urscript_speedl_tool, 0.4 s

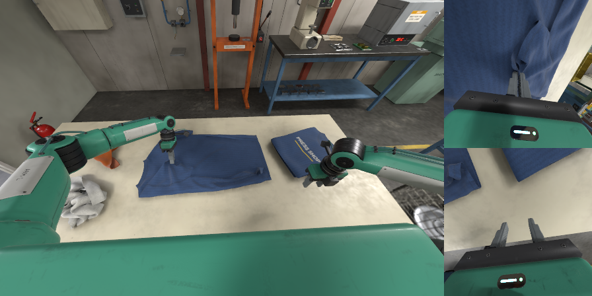R 363 556 254, 0 100 0, 100 0 4, 45. L -264 659 432, 3 88 -48, 4 -48 -88, 4. Base. Head -3 52. Camera 1498, 0 79 62, 100 0 0

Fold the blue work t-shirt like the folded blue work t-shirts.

speedl(in_tool([0.000, 0.000, 0.000, 0.00, 0.00, 0.00]), a=5) # right
rq_move(150) # right
speedl(in_tool([-0.010, -0.019, -0.003, 0.00, 0.00, 0.00]), a=5) # left
rq_move(246) # left
set_base([0.000, 0.000, 0.000])
set_head([0.00, 0.00])
